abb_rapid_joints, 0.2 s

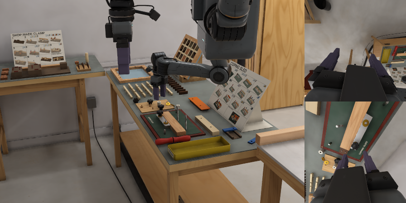R joints -20 4 23 116 51 -104 148, 240 -453 151, 0 -1 -100, 63 77 -1, 48. L joints 0 135 4 111 -74 43 119, 371 466 593, 0 0 -100, 0 -100 0, 94. Torso joints 742. Base. Camera 314 1497 883, -2 -93 -36, -100 3 -2
T_ROB_R: MoveAbsJ [-20.4,4.0,23.0,116.2,51.4,-103.8,148.2], vmax, fine, tool0;
T_ROB_R: g_MoveTo 48.5;
T_ROB_L: MoveAbsJ [0.2,134.9,4.1,111.0,-73.9,42.7,118.9], vmax, fine, tool0;
T_ROB_L: g_MoveTo 94.0;
Set_torso [741.9];
Set_base [0.0,0.0,0.0];

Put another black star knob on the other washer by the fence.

T_ROB_R: MoveAbsJ [-20.6,4.4,22.8,116.6,51.8,-104.5,148.2], vmax, fine, tool0;
Set_base [-0.1,0.0,0.0];
